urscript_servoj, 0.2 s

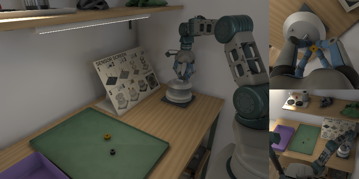R joints 73 -38 31 73 1 76 59, 479 -422 132, 0 0 -100, -9 -100 0, 20, tips 0 -21 155, 19 0 155, 0 19 155, -21 0 155. Torso joints 592. Base. Camera 119 498 532, 55 -71 -45, -80 -60 -3
servoj([1.2803, -0.6677, 0.5444, 1.2736, 0.0171, 1.3215, 1.0330])
rq_move(223)
set_thumb([0.000, -0.021, 0.155])
set_index([0.019, 0.000, 0.155])
set_middle([0.000, 0.019, 0.155])
set_ring([-0.021, 0.000, 0.155])
set_torso([0.592])
set_base([0.000, 0.000, 0.0000])

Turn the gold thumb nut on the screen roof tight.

servoj([1.2699, -0.6514, 0.5313, 1.2930, 0.0168, 1.3178, 1.5248])
rq_move(246)
set_thumb([0.000, 0.005, 0.139])
set_index([-0.016, 0.000, 0.130])
set_middle([0.000, -0.017, 0.129])
set_ring([0.018, 0.000, 0.126])
set_torso([0.594])
set_base([0.000, 0.000, 0.0002])
